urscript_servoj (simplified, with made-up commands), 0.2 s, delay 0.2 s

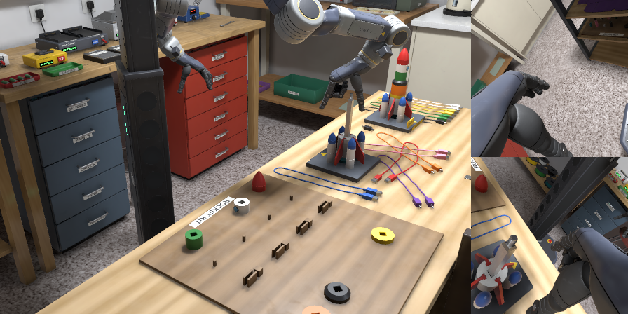R joints 48 44 -69 52 59 -111 -147, 381 -325 950, -6 -5 -100, -87 50 2, 67, tips 15 -10 124, 16 100 126, 6 43 74, -10 40 66, -22 39 59. L joints 66 -41 18 94 58 -62 -112, 125 254 856, 0 0 -100, -100 0 0, 96, tips 15 12 123, 21 -106 124, 4 -106 125, -13 -107 122, -28 -104 102. Torso joints 813. Base. Camera -347 -1385 1428, 32 83 -45, 93 -36 -1
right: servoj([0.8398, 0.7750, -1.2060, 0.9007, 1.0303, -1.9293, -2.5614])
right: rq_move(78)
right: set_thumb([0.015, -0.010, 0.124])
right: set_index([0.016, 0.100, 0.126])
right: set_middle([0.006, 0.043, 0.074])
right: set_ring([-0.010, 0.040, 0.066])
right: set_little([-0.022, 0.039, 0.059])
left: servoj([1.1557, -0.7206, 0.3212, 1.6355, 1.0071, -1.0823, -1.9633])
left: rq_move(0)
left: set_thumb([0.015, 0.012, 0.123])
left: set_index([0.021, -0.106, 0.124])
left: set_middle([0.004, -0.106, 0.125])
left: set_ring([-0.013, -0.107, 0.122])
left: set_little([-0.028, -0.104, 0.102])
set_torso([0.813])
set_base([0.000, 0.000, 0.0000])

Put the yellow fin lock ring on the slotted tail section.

right: servoj([0.9234, 0.8585, -1.3048, 0.9556, 1.2451, -1.9015, -2.3159])
right: rq_move(148)
right: set_thumb([0.015, 0.010, 0.114])
right: set_index([0.016, 0.084, 0.115])
right: set_middle([0.007, 0.043, 0.074])
right: set_ring([-0.010, 0.040, 0.065])
right: set_little([-0.021, 0.039, 0.059])
left: servoj([1.1555, -0.7196, 0.3211, 1.6332, 1.0073, -1.0815, -1.9643])
set_base([0.000, 0.000, 0.0006])
